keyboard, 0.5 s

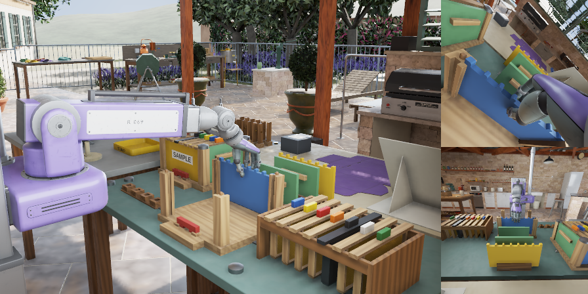R 77 461 1427, 1 100 -2, 75 1 66, 7, tips 15 40 123, 21 62 122, 3 62 124, -12 69 120, -27 71 108. Base. Camera 1398, 0 25 97, 100 0 0

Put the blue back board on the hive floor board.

> f9 x7
